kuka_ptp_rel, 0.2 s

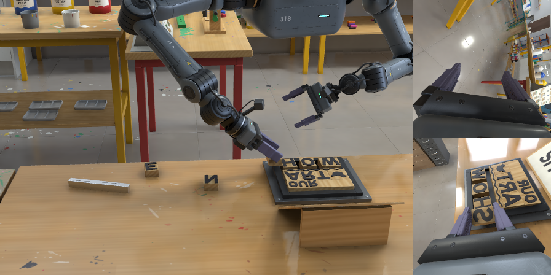R joints 86 72 -122 107 -18 25 -129, 442 -241 67, 18 76 -62, 97 -23 0, 49. L joints -1 37 -49 128 -62 -14 -107, 114 -42 42, -32 -81 -49, -70 -15 70, 94. Torso joints 350. Base. Camera 1776 -815 760, -88 25 -41, 28 96 -1

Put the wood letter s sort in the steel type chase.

R: PTP_REL {A1 -1.48, A2 -1.50, A3 0.11, A4 -0.84, A5 1.42, A6 -0.66, A7 0.23}
R: GRIP(38.6)
